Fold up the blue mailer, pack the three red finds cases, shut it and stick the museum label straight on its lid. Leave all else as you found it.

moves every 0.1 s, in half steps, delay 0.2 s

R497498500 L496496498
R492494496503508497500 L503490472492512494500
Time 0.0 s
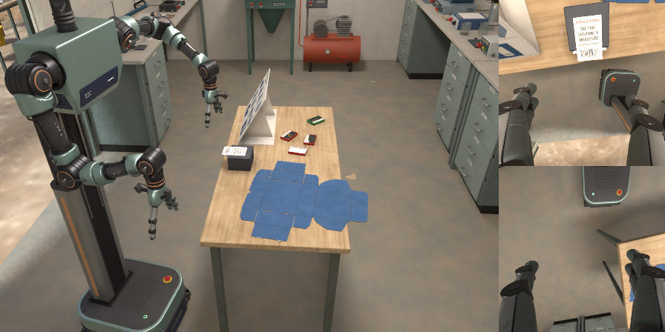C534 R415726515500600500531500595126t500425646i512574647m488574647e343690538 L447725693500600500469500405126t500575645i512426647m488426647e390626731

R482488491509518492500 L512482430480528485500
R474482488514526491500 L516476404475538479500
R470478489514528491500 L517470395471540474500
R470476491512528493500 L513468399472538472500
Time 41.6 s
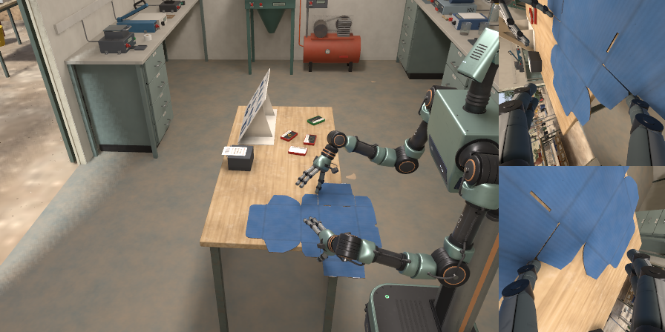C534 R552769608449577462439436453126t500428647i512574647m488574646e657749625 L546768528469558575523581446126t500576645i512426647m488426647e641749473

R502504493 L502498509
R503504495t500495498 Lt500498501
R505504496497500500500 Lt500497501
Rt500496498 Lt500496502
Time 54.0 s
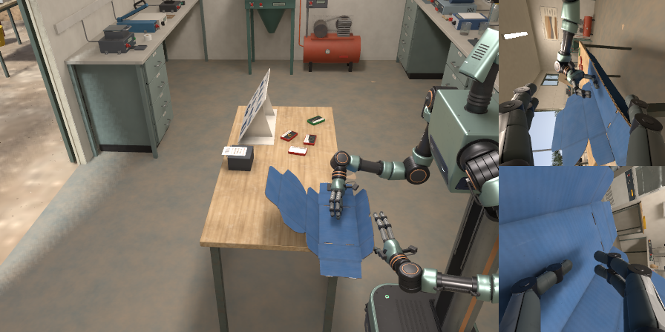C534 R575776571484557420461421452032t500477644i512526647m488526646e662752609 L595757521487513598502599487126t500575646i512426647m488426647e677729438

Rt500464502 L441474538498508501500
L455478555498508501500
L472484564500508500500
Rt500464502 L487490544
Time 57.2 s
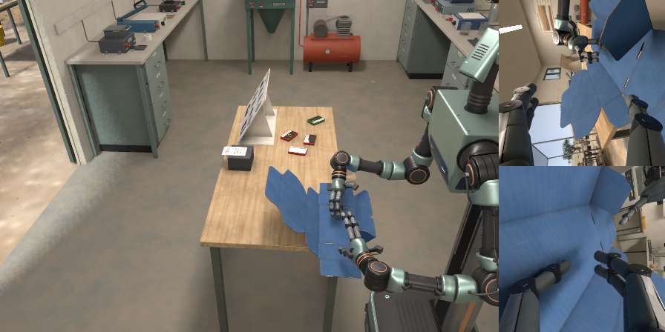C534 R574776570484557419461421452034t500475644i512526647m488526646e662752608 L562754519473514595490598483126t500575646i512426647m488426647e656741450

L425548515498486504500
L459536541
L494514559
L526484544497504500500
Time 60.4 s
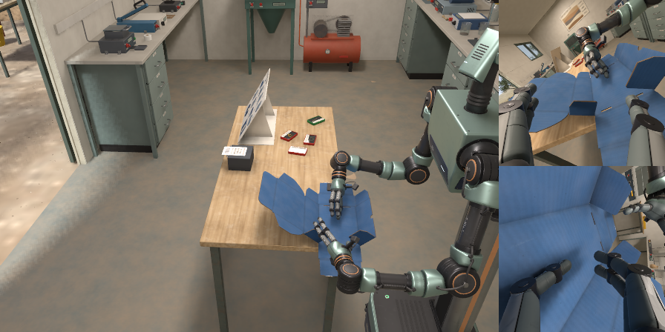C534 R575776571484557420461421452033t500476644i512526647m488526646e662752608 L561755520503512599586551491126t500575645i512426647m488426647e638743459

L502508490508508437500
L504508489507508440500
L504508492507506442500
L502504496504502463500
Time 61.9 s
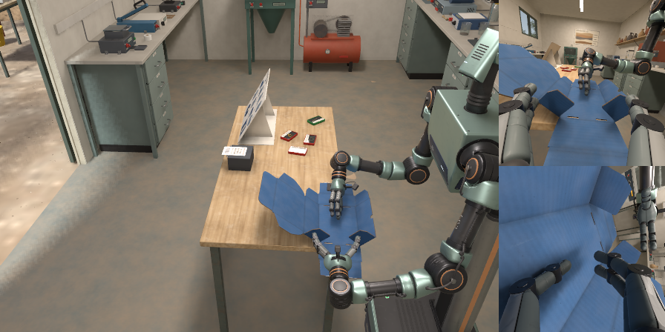C534 R574776570484557419461421452033t500476644i512526647m488526646e662752608 L562757517513499599599496487126t500575645i512426647m488426647e632743463

R507526521 L500498518 B499508500
R508526525 L499500521 B499511500
R509526529 L500500526 B499513500
R507526531 L499500527 B499514500
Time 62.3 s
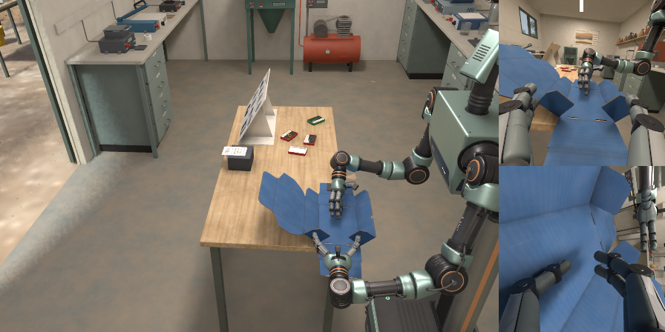C534 R574776570484557419461421452033t500476644i512526647m488526646e662752609 L562757517513499599599496487126t500575645i512426647m488426647e632743461

R508526532t500464503 L500500528 B499514500
R507526531 L500500531 B498514500
R507526531 L500500528 B498513500
R507526528 L500500526 B499512500
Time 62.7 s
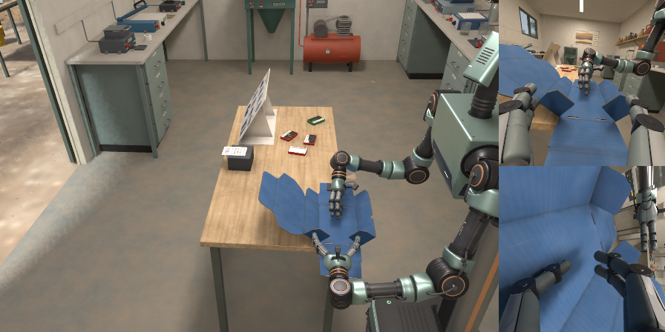C534 R574776570484557420461422451034t500475644i512526647m488526646e662751609 L562757517513499599599496487126t500575645i512426647m488426647e632745459

R509526524 L501500523 B499511500
R507526518 L498500517 B499508500
R507526512 L499500511 B500505500
L499498508
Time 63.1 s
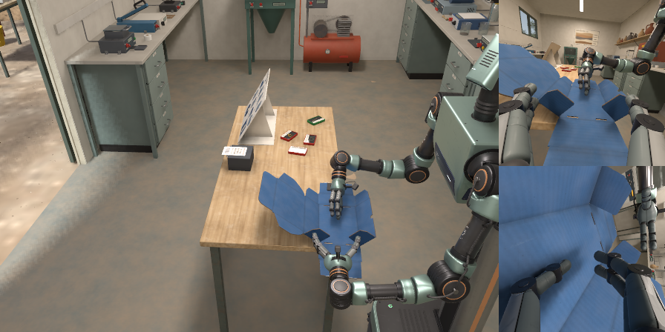C534 R574776570484558420461422451034t500475645i512526647m488526646e662750609 L562757516513499599599496487126t500575645i512426647m488426647e633746457

Rt500465501
R507528502 L500500503
hold
Rt500465502
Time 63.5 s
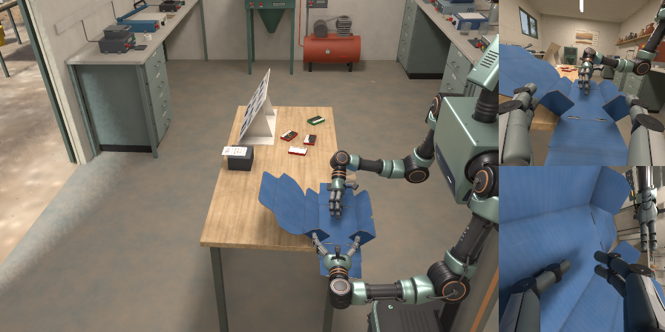C534 R574776571485557420461422451033t500476644i512526647m488526646e662750609 L562757517513499599599496487126t500575645i512426647m488426647e632746457

Rt500465502
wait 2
R501512504499500498500 L487504544500502503500
R505524506499500496500 L476506584501502507500
R506530508 L476504587501502507500
Rt500468501 L485506570498502501500
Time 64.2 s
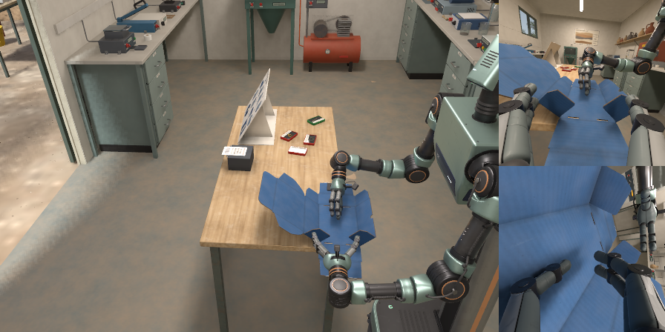C534 R574776570485557419461421452036t500473645i512526647m488526646e661750609 L559758525514499599599499486126t500575645i512426647m488426647e629746464

Rt500467501 L502512550496500493500
L520514533496500485500
L532508517498500488500
L539502507
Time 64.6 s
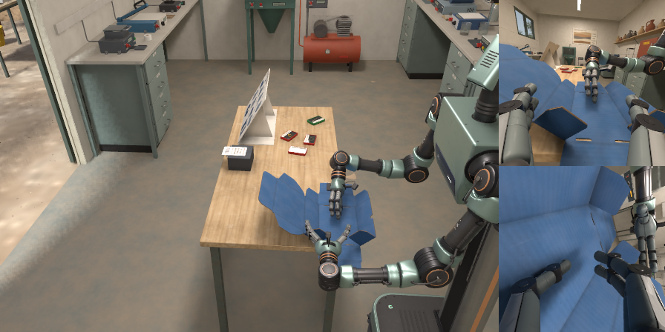C534 R574776571485557419461421452033t500476644i512526647m488526646e661750609 L560760537515500599599494485126t500575645i512426647m488426647e629747473

L541502500
L543504498498500501500
L544508497m500503501
L542512497500500500500m500504502
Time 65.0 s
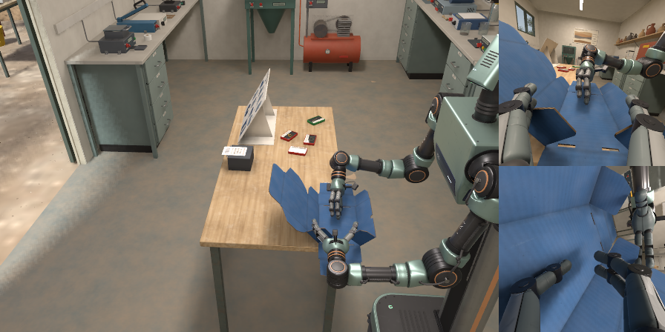C534 R574776571485557419461421452033t500476644i512526647m488526646e661750609 L568760537514500599599495486126t500575645i512426647m488424646e638750472

Rt500465501 L533518496501502502500
L524522498501502504500m500503501
L516520500501500504500
Rt500465502 L511518501500500503500
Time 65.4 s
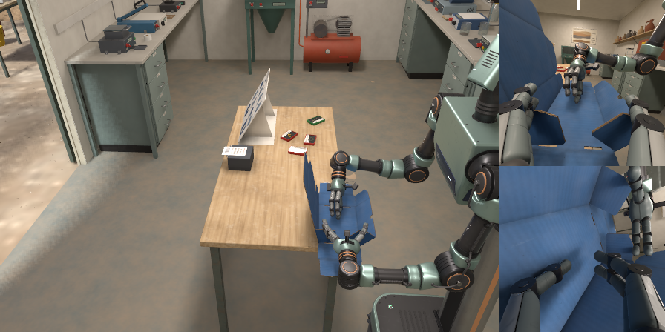C534 R574776571485557419461421452033t500476644i512526647m488526646e661750609 L575761537515500599599499485126t500575645i512426647m488427647e645751471

L506516501498500501500m500499500
L501516502498500501500t500498501m500499500
L496514501500500503500m500498499
L488514502t500497502
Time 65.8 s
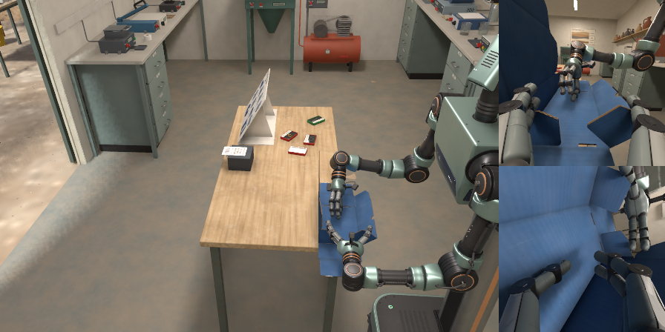C534 R574776570485557419461421452033t500476644i512526647m488526646e661750609 L578762537515499599599501485126t500577644i512426647m488428647e647751471

L478512505499500506500t500496502
L469510507t500495502m500497499
L465510505498498507500t500494502m500496499
L468512505499498508500t500495502
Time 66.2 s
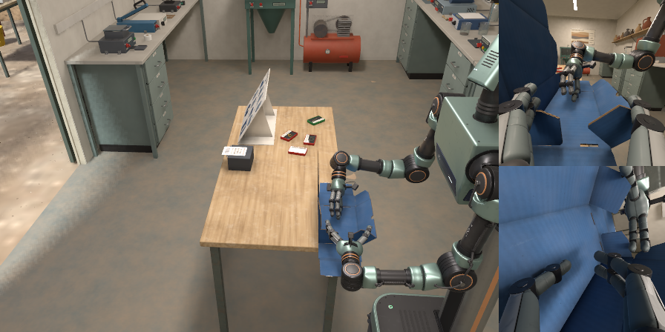C534 R574776570485557419462421452033t500476644i512526647m488526646e661750609 L575762537515499599599502485126t500577645i512426647m488428647e643751472

L480514504499500506500
hold
Lt500501500
Rt500465503 Lm500501500
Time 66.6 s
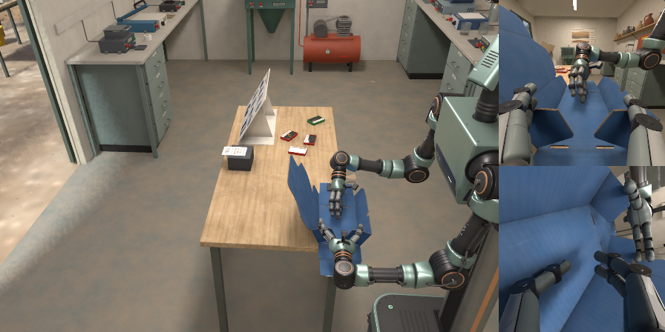C534 R574776570485557419461421452033t500476644i512526647m488526646e661750609 L570761538515500599599505485126t500571647i512426647m488424646e639750472

Lt500499499i500504500m500506501
L500516500t500491499i500512500m500514501
L500516500500500503500i500512500
L500516500500500503500t500492498i500511499m500512500
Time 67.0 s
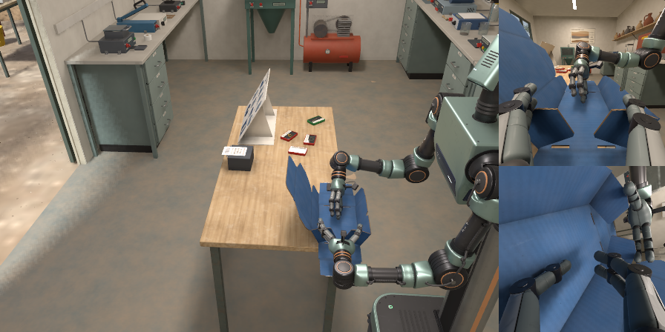C534 R574776571485557419461421452033t500476644i512526647m488526646e661750609 L570761538515500599599505485126t500570647i512428647m488426646e639750472

L500518500500500503500t500495499i500511500m500512500
L502518499500500503500t500496499i500511500m500512500
L502518499498500504500t500497499i500512500m500512500
L503518500498500504500t500497499i500512500m500512500
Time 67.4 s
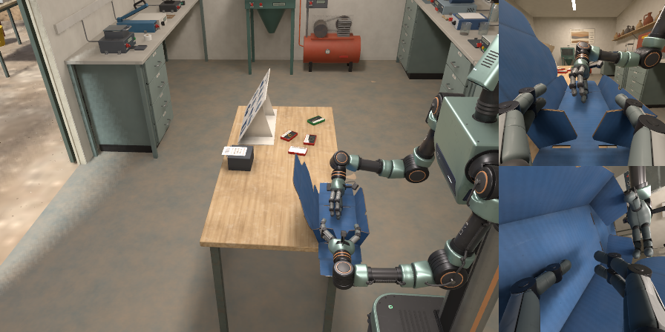C534 R574776571485557419461421452034t500475644i512526647m488526646e661750609 L570762538515499599599507485095t500556646i512445647m488443646e639750472

L501518502500500503500t500496499i500512500m500512500
L500518500500500503500t500495499i500512500m500513500
L502518499500500503500t500494500i500505500m500512500
L502516499500500503500t500494500i500505500m500505500
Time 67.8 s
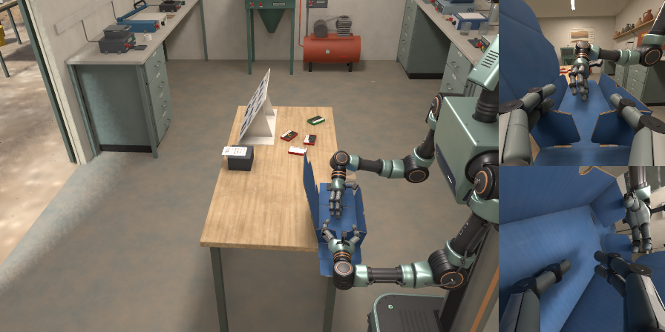C534 R574776571485557419461421452034t500475644i512526647m488526646e661750609 L570762538515500599599509485076t500549646i512457647m488454646e639750473

L503516500t500494500i500504500m500505500
L501516502500500503500t500496500m500504500
Lt500499500i500501500m500501500
L500514500t500496500i500504500m500504500
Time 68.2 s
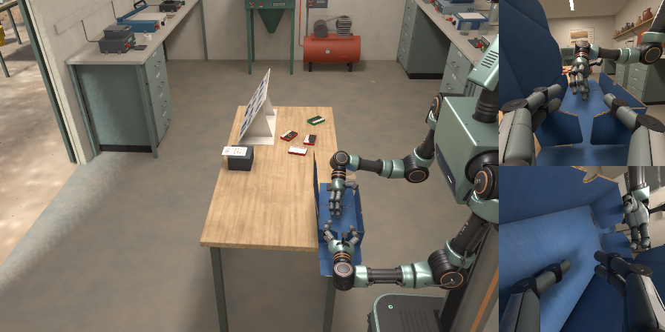C534 R574776571485557419461421452034t500475644i512526647m488526646e661750609 L570763538515500599598511485059t500539645i512464647m488462646e639750473

L500514500498500501500t500492499i500507499m500507499
Rt500466501 Lt500492499i500508499m500508499
L500514500500500500500i500504499m500504499
L498514501500500500500t500501500i500499500m500500501
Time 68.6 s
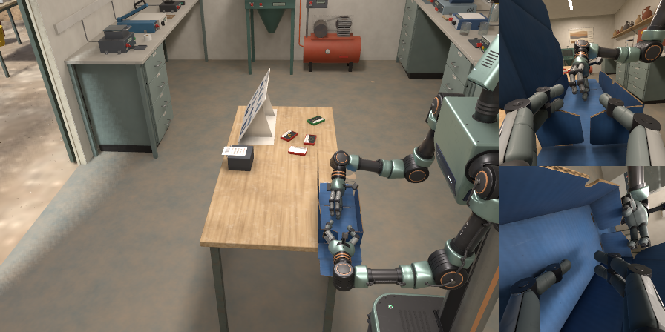C534 R574776571485557419461421452034t500475644i512526647m488526646e661750609 L570764538515500599598513485046t500531645i512469646m488468646e639750473

R505526506 L498512501498500501500t500503501m500497501
L498512501t500505501i500496501m500496501
L498514501500500500500t500505501m500496500
L498516501500500500500m500496500
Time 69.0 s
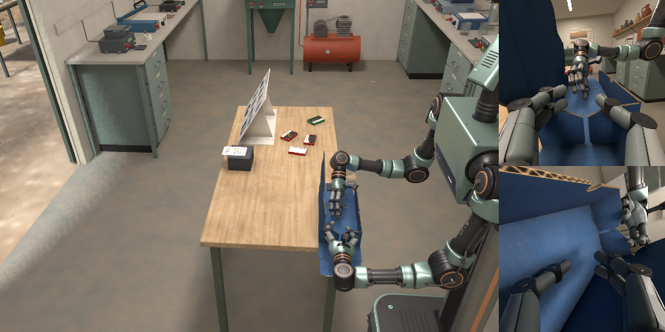C534 R574776571485557419461421452033t500476644i512526647m488526646e661750609 L570764538515500599598515486041t500529644i512470646m488471646e639750473

Lt500505501i500498500
L500516500499500498500t500506501
Rt500465502
hold
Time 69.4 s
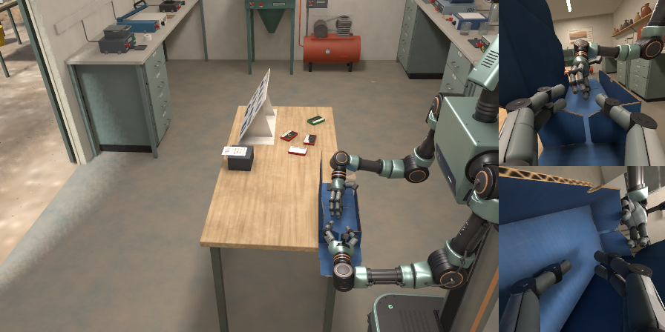C534 R574776571485557419461421452033t500476644i512526647m488526646e661750609 L570764538515499599598517486044t500529645i512467647m488469646e639750473

hold
R505508506 Lm500497501
R505490509
R507480518499502498500
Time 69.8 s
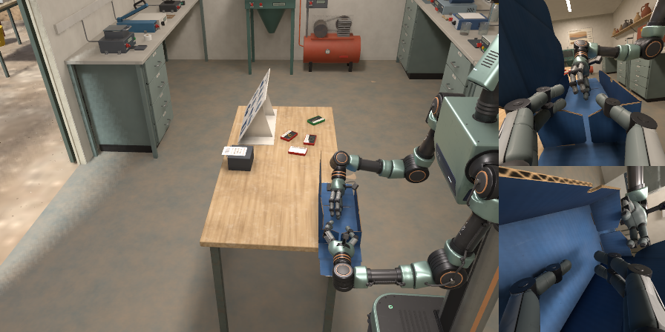C534 R574776571485557419461421452036t500473645i512526647m488526646e661750609 L570764538515499599598517486045t500530645i512466647m488469646e639750473

R508478532494504499500t500476500 Lm500497500
R510484562488506505500t500484500
R511492586482508510500t500494500
R523494603477508513500t500502500
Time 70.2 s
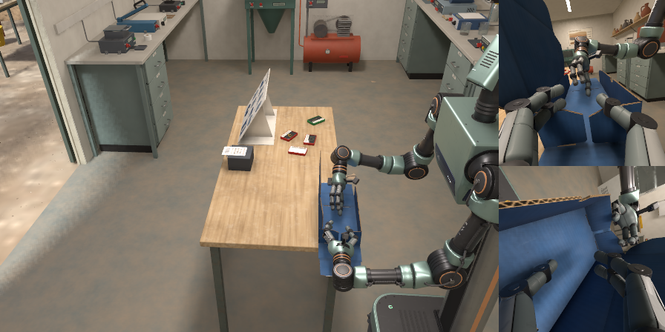C534 R576770578482553417461419456058t500451647i512526647m488526646e665748619 L570764538515499599597517486045t500530645i512466647m488469646e639750473

R533494610475508520500t500507500
R551494606477508529500t500513500
R569498596480506535500t500518499 L502516496
R580500582481504536500t500516498
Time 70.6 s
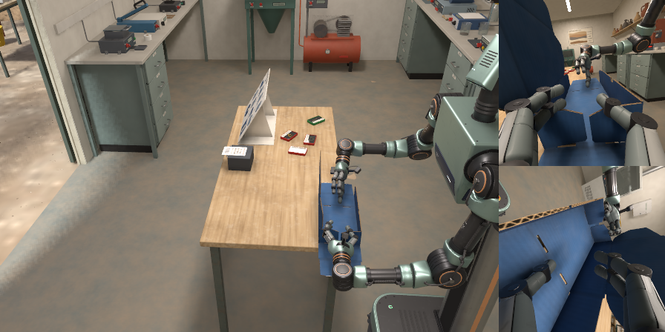C534 R585769603469532411475406475051t500458647i512526647m488526646e678737641 L570764539515499599597517486046t500530645i512466647m488469646e639750473

R586500567483504532500t500511498
R587500530487504521500t500506499
R575500490490504510500
R532498461
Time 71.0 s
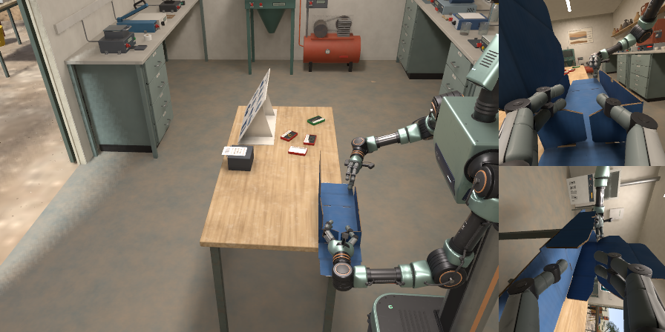C534 R603769614461515409494401486037t500472645i512526647m488526646e693723653 L570764539515499599597517486046t500530645i512466647m488469646e639750473

R485498450498502501500
R451498468500498500500 L499516496
R431500489500494500500
R426500489500492500500
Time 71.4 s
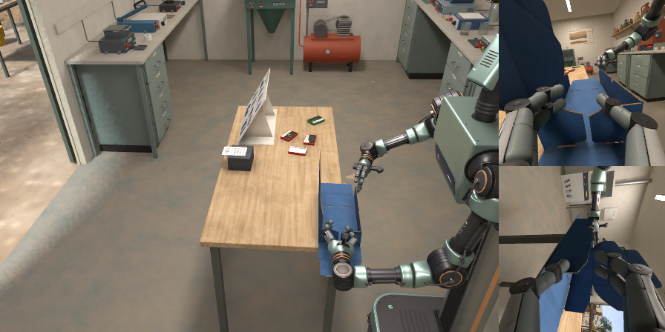C534 R601768606460514409495401487036t500473645i512526647m488526646e695726649 L570764538515499599598517486046t500530645i512466647m488469646e639750473

R433500475502492499500
R446500456502492499500
R460500439500492500500
R481500430500490500500
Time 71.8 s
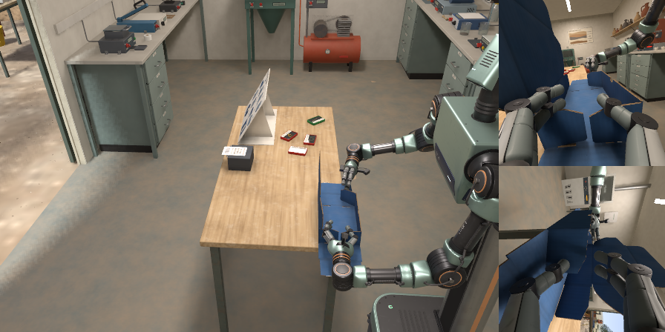C534 R587768601466514407495401487036t500473645i512526647m488526646e681738640 L570764539515499599597517486047t500531645i512466647m488468646e639750473

R500498430500490500500
R516498438500492500500
R528500449500492500500
R534500462502494499500
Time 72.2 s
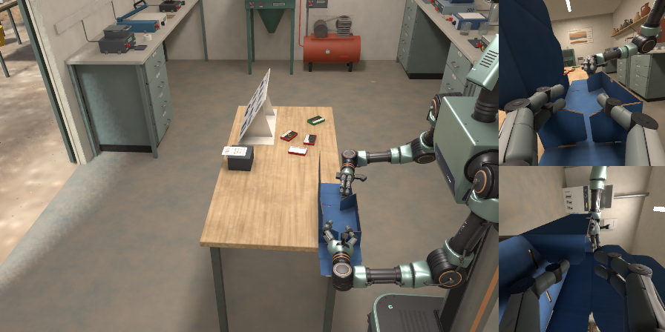C534 R587768585473514405497401487036t500473645i512526647m488526646e679744630 L570764539515499599597517486047t500531645i512466647m488468646e639750473

R529500479500496500500
R497500518500502500500
R466500559500510500500
R466500585501516502500
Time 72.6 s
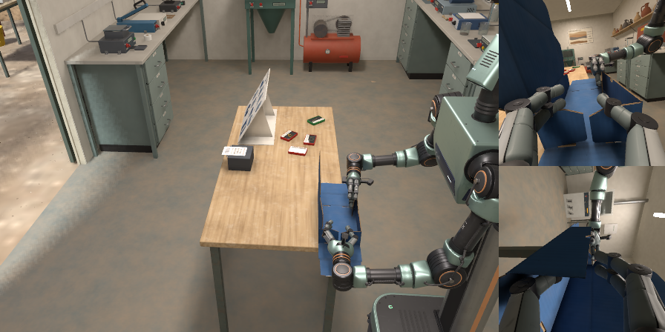C534 R589768586474514405496401487036t500473645i512526647m488526646e682744629 L570764538515499599598517486047t500531645i512466647m488468646e638750473

R478500593502520506500
R471500597507528515500
R453502593509534521500
R431502583511532520500
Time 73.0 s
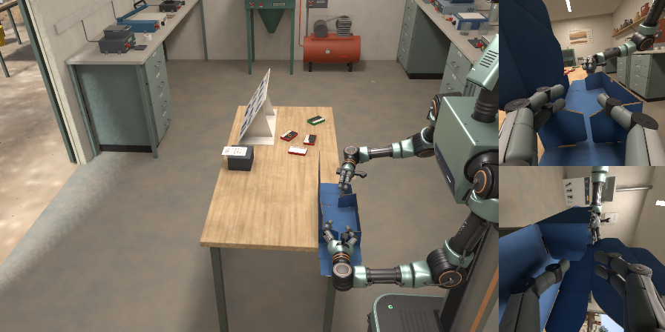C534 R583768604459514410500401484036t500473645i512526647m488526646e681737640 L570764539515499599597517486047t500532645i512466647m488468646e638750473

R417500566511526517500
R413500536506520511500
R422500502503512503500
R456498472
